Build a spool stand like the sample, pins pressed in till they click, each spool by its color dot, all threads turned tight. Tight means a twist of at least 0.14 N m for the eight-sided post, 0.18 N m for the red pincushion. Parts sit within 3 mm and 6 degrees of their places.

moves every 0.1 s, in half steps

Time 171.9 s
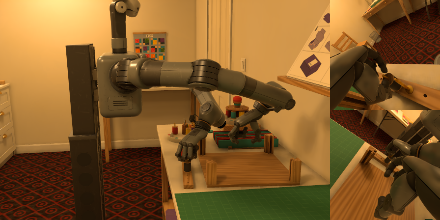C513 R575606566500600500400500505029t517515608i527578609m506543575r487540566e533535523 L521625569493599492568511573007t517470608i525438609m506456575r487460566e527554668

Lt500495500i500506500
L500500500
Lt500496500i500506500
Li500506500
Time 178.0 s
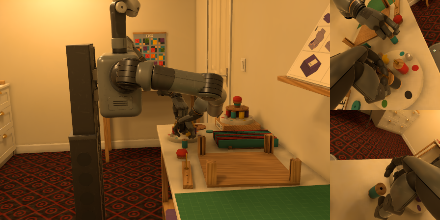C513 R522628658500600500427500568029t517515608i527578609m506543575r487540566e541551562 L517621706500600498454502589000t517464607i524448609m506455563r486457557e443517736

L500520500
hold
hold
L498506501
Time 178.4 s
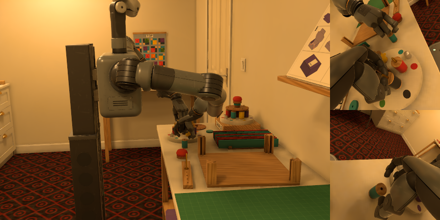C513 R522628657500600500427500568029t517515608i527578609m506543575r487540566e541551562 L517623706501600498454502589000t517464607i524448609m506455563r486457557e444518736

hold
hold
hold
R502512503 L498510501
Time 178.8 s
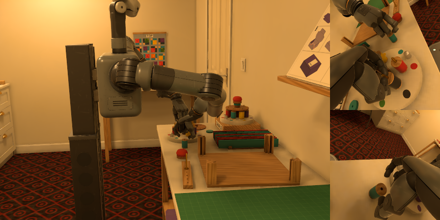C513 R522628658500600500427500568029t517515608i527578609m506543575r487540566e541551562 L517623706501600498454502589000t517464607i524448609m506455563r486457557e444518736

R503526505 L498514501
R502532503 L497520502
R501528502 L497524502
R501516502 L497524502t501494499i499505497
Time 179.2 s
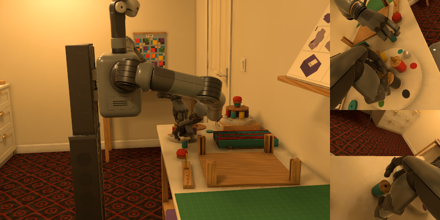C513 R522633658500600500427500568029t517515608i527578609m506543575r487540566e540554563 L517624706501600498454502589000t517464606i524448608m506455563r486457557e445518737

L498524504
R501500502 L497522502
hold
hold
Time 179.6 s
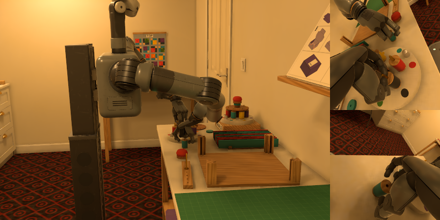C513 R522634658500600500427500568029t517515608i527578609m506543575r487540566e540555563 L516625707501600498454502589000t517465606i524448607m506455563r486457557e445519737

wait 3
R504500502
R505502504
hold
hold
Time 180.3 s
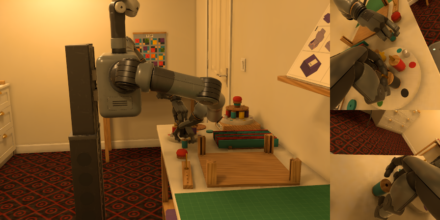C513 R522634658500600500427500568029t517515608i527578609m506543575r487540566e540555564 L516625706501600498454502589000t517465606i524448607m506455563r486457557e445519737

hold
L498524501
L498526501
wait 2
L498518501
L500510500
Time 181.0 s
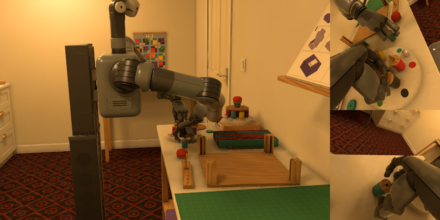C513 R522634658500600500427500568029t517515608i527578609m506543575r487540566e540555564 L516625706500600498454502589000t517465606i524448607m506455563r486457557e445519737

L500502500
L499494498
L501494497
hold
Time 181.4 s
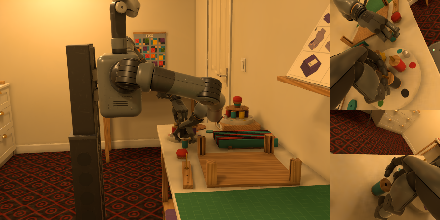C513 R522634659500600500427500568029t517515608i527578609m506543575r487540566e540555564 L516624707500600498454502589000t516464608i524448609m506455563r486457557e444518736

L500498500
L500498500
R499500498 Lt502493497i500506497
hold
R498500497
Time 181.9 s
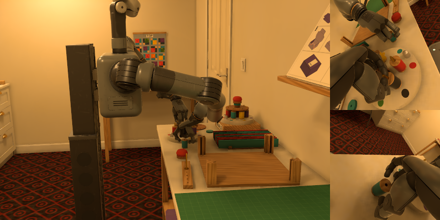C513 R522634658500600500427500568029t517515608i527578609m506543575r487540566e540555564 L516624707500600498454502589000t516464608i524448609m506455563r486457557e444518736

R498500497
hold
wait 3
R498500497
R497500495
